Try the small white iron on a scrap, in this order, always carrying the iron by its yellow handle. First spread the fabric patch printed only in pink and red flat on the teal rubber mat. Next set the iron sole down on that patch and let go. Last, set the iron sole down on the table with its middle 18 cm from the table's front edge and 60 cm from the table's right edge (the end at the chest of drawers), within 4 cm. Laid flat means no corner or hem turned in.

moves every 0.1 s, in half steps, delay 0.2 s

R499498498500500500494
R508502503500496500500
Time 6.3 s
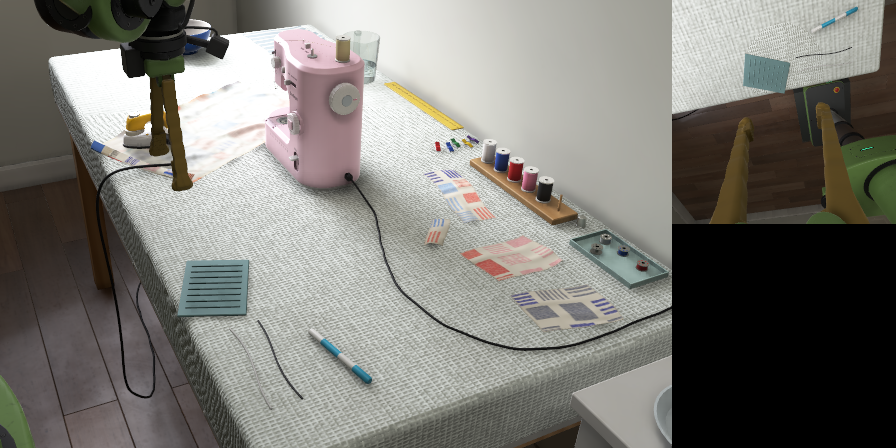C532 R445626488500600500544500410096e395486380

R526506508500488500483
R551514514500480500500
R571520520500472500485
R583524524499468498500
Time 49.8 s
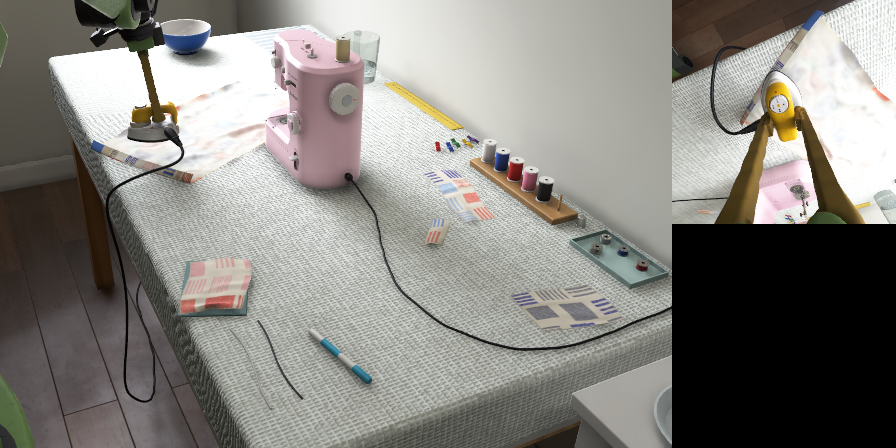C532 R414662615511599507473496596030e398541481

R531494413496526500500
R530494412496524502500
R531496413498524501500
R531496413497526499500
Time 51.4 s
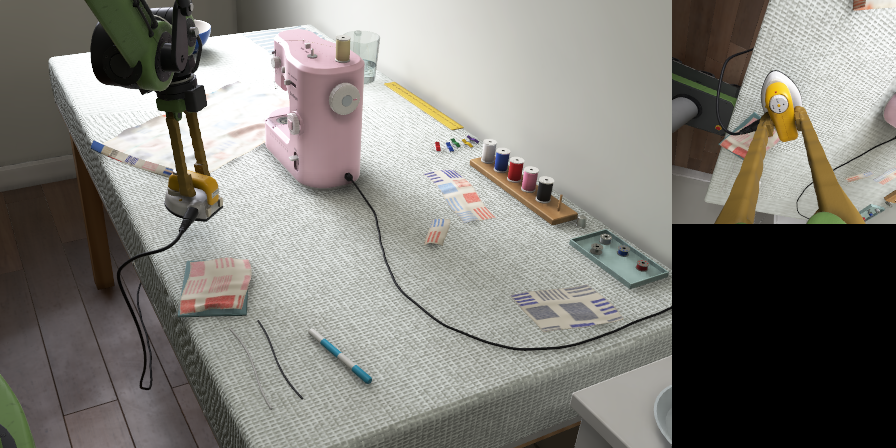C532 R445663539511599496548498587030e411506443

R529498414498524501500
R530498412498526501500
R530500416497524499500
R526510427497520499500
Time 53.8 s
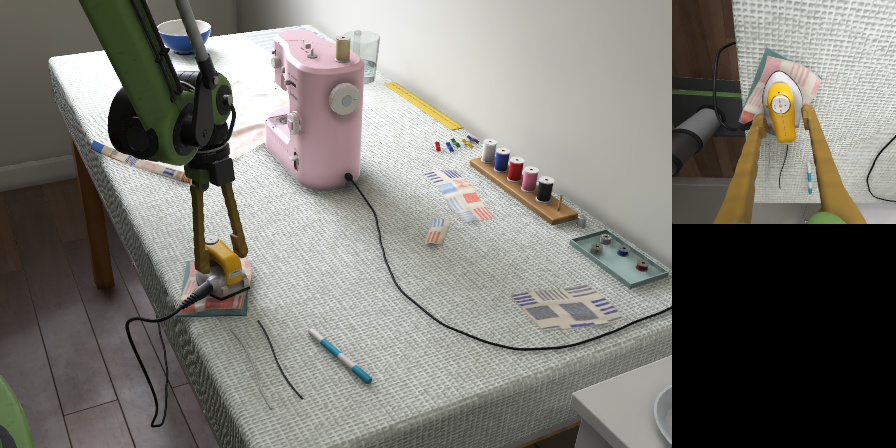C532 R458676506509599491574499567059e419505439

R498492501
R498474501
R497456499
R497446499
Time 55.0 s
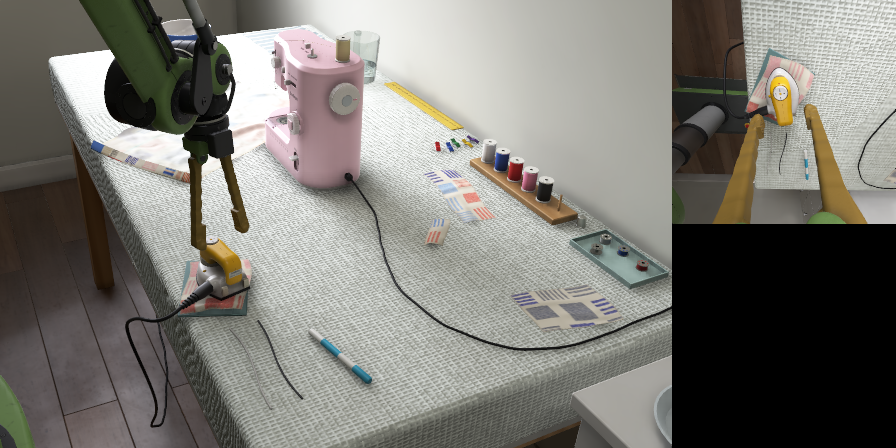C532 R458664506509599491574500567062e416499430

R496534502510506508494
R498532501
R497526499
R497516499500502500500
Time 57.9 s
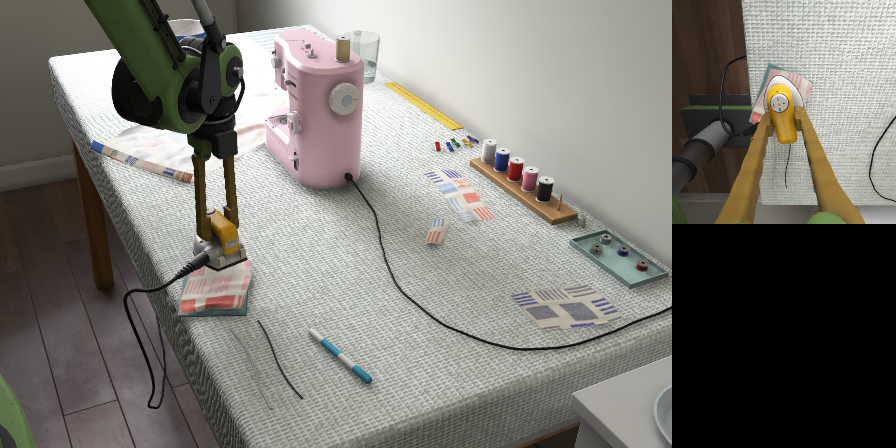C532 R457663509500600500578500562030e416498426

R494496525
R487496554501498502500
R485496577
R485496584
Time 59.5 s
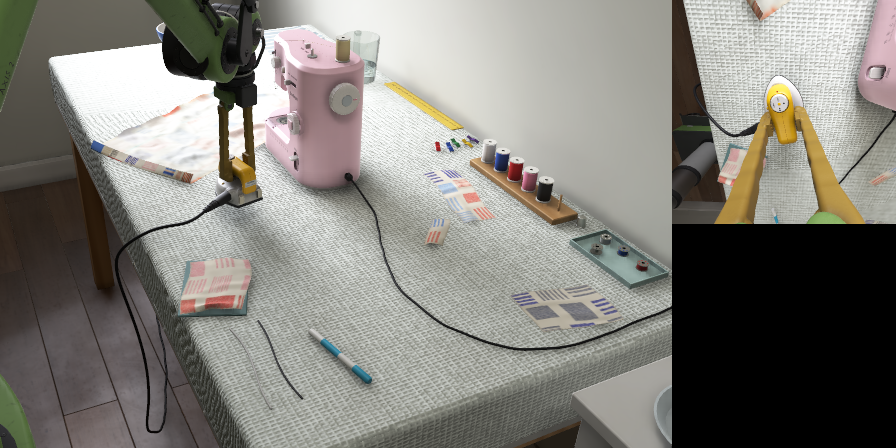C532 R459668565499600499577501564030e421520458

R497532499
R497522499
R497510499
hold
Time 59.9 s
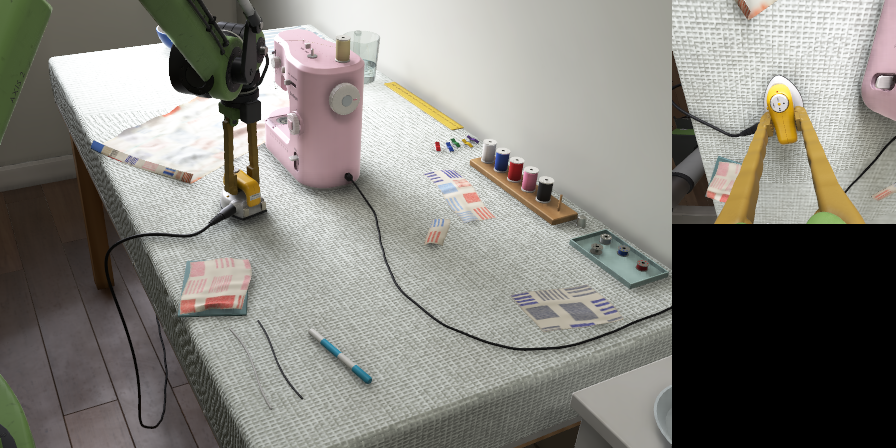C532 R460676568500600500577500564030e423526464

hold
hold
hold
hold
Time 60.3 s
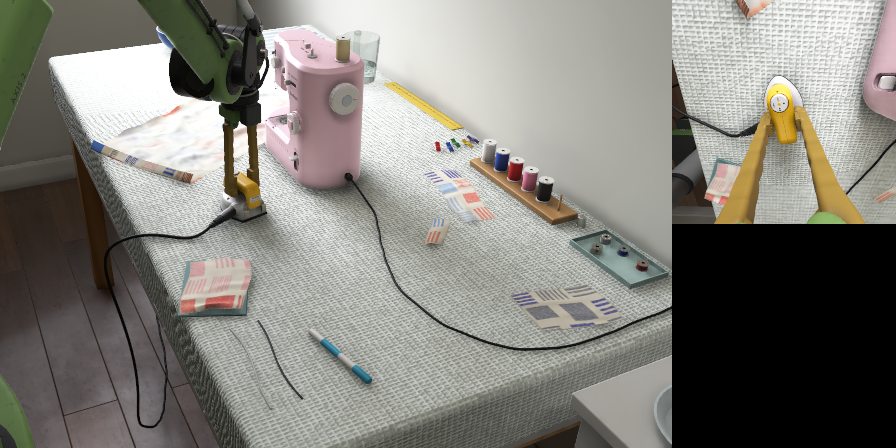C532 R460677568500600500577500564030e423526465

R499502498500500500532
hold
hold
hold
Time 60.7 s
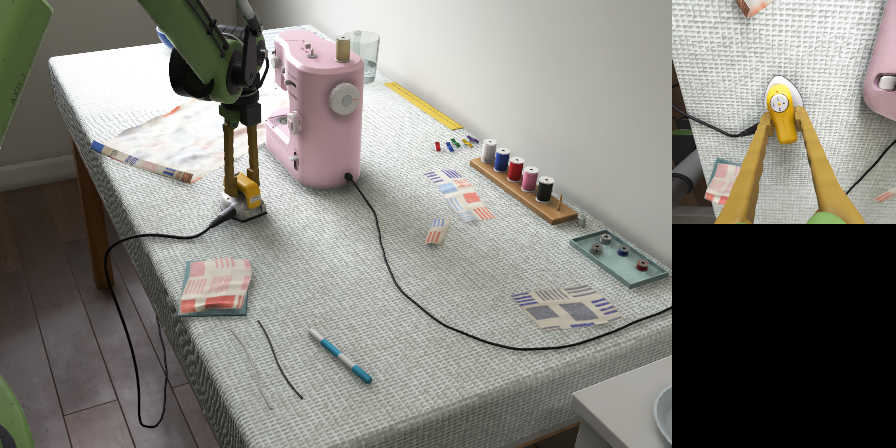C532 R460677568500600500576500565032e423527465

R497498499
hold
hold
hold
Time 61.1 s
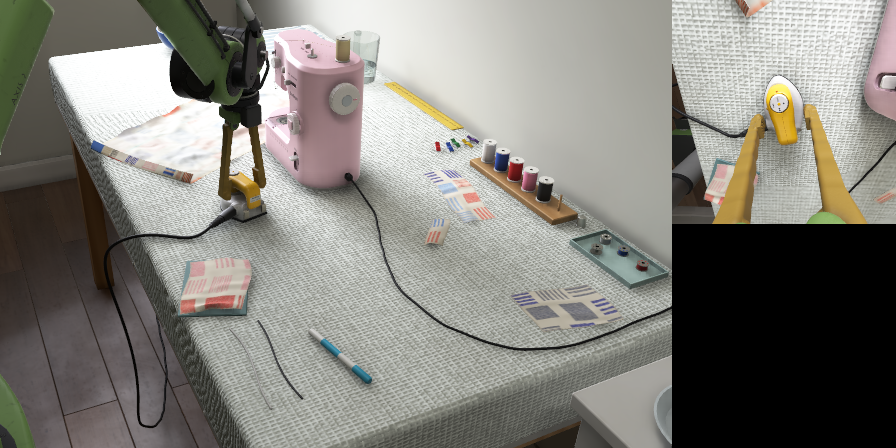C532 R460677568500600500577500564062e423527465

R498496501
R498482501
R497464499
R499444498
R499430498
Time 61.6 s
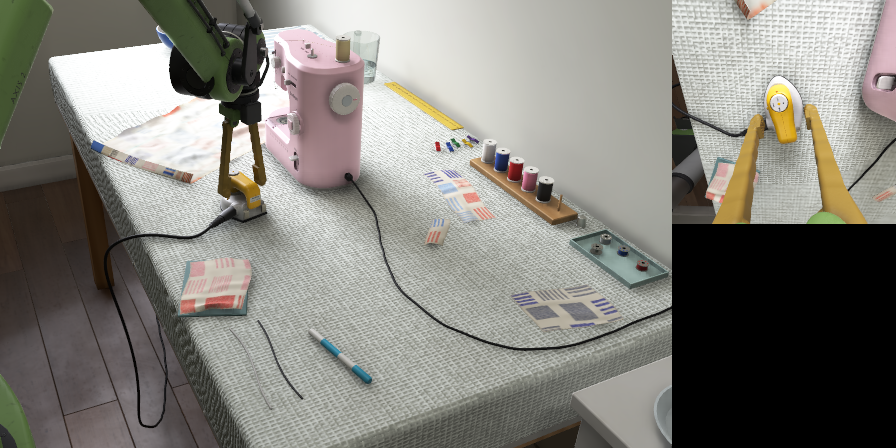C532 R460675568500600500577500564062e423526464

R497424499
R497424499
R498436501
R498450501
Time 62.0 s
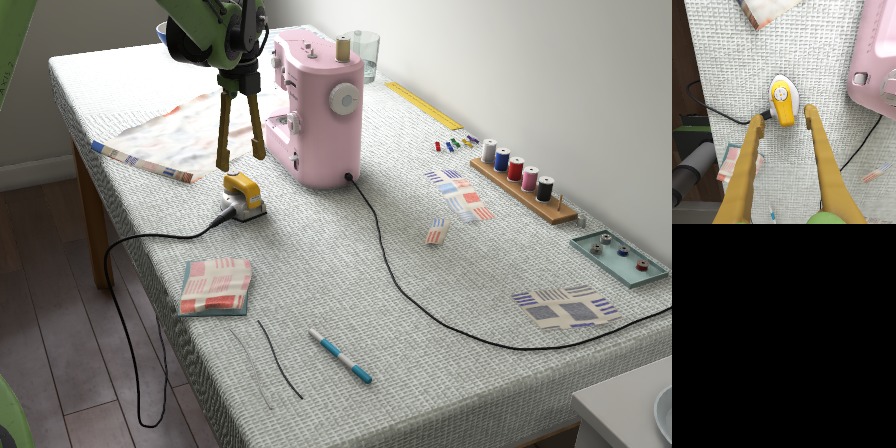C532 R460661568500600500577500564062e421520458

R497472499
hold
hold
hold
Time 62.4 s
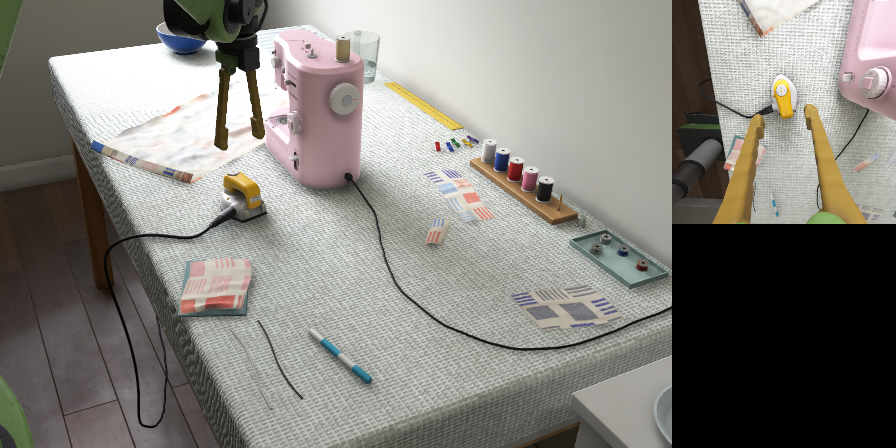C532 R460652568500600500577500564062e419515454

hold
hold
hold
hold
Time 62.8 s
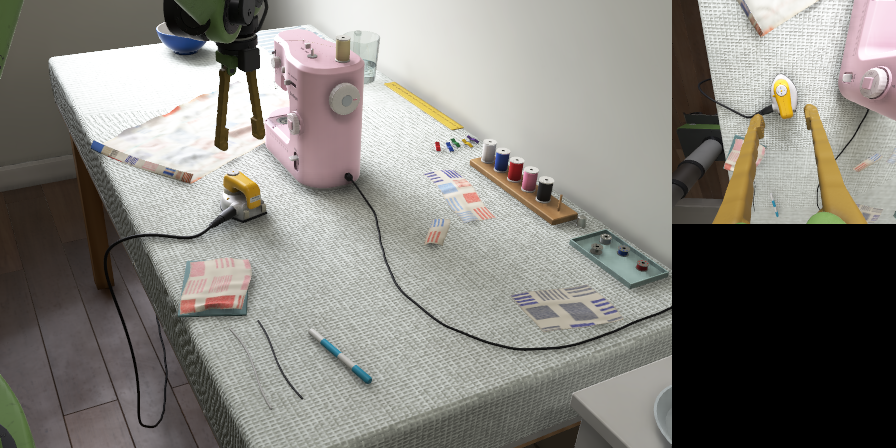C532 R460653568500600500577500564062e419515454

hold
hold
hold
hold
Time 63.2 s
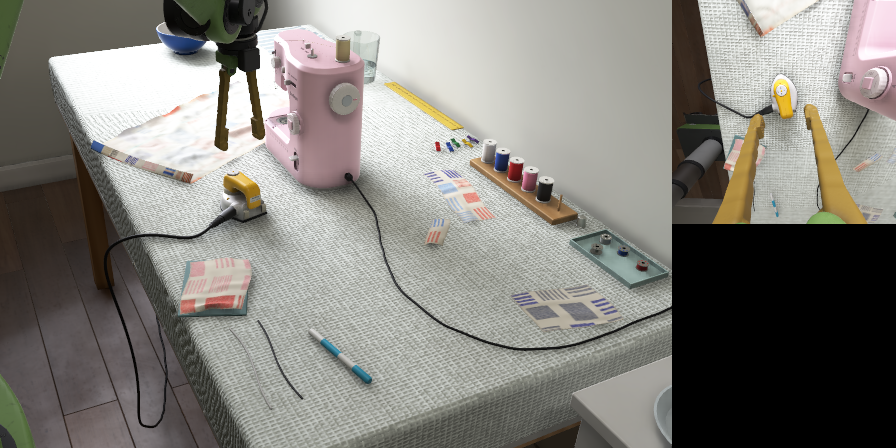C532 R460653568500600500577500564062e419515454

done
